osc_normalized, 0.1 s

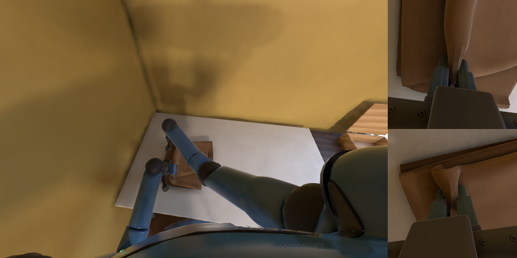R 599 -21 68, 10 -14 -98, -30 -95 10, 17. L 427 32 70, 24 -28 -93, -29 -94 21, 16. Base. Head -12 52. Camera 104 -16 847, 60 -13 -79, -21 -98 0

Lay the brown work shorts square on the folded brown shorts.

[0.006, 0.015, -0.009, 0.000, 0.000, 0.000, 0.76, 0.005, 0.020, -0.007, 0.006, -0.002, -0.001, 0.79, 0.000, 0.000, 0.000, 0.000, 0.000]
